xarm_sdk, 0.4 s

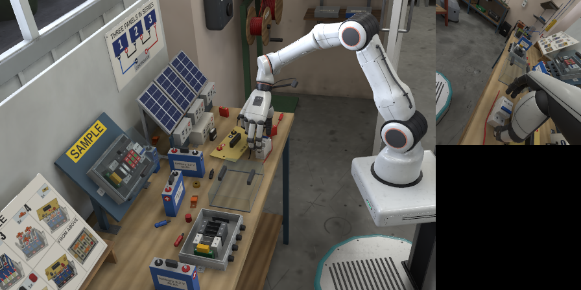R 495 -266 70, -1 -1 -100, 52 85 -2, 94, tips 22 10 176, 34 125 178, 9 124 178, -14 57 94, -30 55 85. Base. Camera 660 1188 1102, 1 -81 -58, -99 5 -9
arm.set_servo_cartesian([495.0, -266.1, 70.0, -179.0, -0.2, 148.6])
arm.set_gripper_position(583)
arm.move_thumb(21.8, 9.8, 176.5)
arm.move_index(33.5, 125.4, 178.2)
arm.move_middle(9.3, 123.8, 178.0)
arm.move_ring(-13.8, 56.8, 93.9)
arm.move_little(-29.9, 55.4, 85.0)
base.move(0.0, 0.0, 0.0)

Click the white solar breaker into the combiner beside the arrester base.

arm.set_servo_cartesian([494.7, -266.3, 46.8, -179.0, 0.1, 148.6])
arm.set_gripper_position(498)
arm.move_thumb(21.8, 16.2, 176.5)
arm.move_index(33.5, 118.1, 178.2)
arm.move_middle(9.3, 116.0, 178.0)
arm.move_ring(-13.9, 56.8, 93.9)
arm.move_little(-30.3, 56.3, 84.2)
base.move(0.0, 0.1, 0.0)
